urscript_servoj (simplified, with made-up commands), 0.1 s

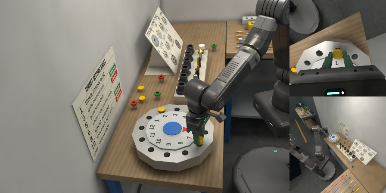R joints -29 40 77 0 63 70, 560 201 107, 0 0 -100, 66 75 0, 32. Torso joints 454. Base. Camera 781 919 895, -5 -80 -60, -98 16 -13
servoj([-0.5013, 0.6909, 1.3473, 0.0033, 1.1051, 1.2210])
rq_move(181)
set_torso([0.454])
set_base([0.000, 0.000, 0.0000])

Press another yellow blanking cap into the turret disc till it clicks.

servoj([-0.5006, 0.7021, 1.3570, 0.0033, 1.0837, 1.2202])
rq_move(214)
